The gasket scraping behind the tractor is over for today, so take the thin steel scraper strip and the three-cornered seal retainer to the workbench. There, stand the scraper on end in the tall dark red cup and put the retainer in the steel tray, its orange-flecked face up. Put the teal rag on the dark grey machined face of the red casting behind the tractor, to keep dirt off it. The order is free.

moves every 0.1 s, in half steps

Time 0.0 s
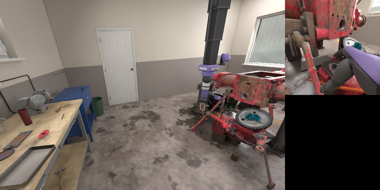C521 R823713694551579534572482433093t515490622i521603619m504605623r487605619l472601598e726685642

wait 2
Ri501500500r500493502l500498501
Ri502500500m501500500r500464501l501481507
Rm502500500r501442485l504457503
Rm502500500r503440464l509440482
Ri501500500r504462462l509452467
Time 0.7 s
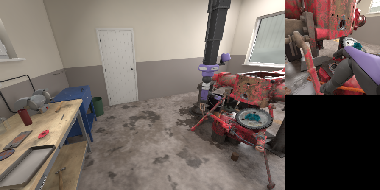C521 R823713694551579534572482433093t515490622i523603619m506605623r489547607l475558602e726685642

Rr503485473
Rr501498490l502495487
Rt500501500m500499500r500499495l502499494
R499504498494496502500t500509500i500492502m500491500r500499497l501499497
R496510495488492505500t500512500i500490503m500488500
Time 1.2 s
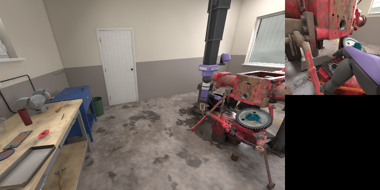C521 R823713694551579534573481434093t515493622i524601620m506603623r491532580l482533572e726685642

R491518489479484510500t500511500m500488500r500499498
R487524485469476516500t500511500i500492502m500488500
R483528480460470518500t500511500i500490501m500488500
R480530480459468519500t500510500i500488501m500488500
R478532477457464521500t500507500i500488500m500488500
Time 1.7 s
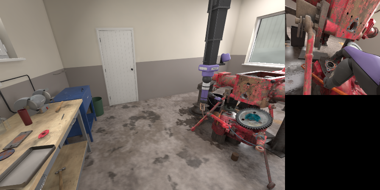C521 R819720689534593517588476459058t515511622i524585623m506582623r491531579l481532571e725686639

R476530475457462521500t500505500i500489500m500495500
R478528474457460521500t500505500i500496500m500495500
R478526474459460519500t500506500i500496500
R478524474460458518500t500501499i500496499m500495499r500500499l501500500
R477524473460458518500t501516496i499487499m500489497r500499496l501500497
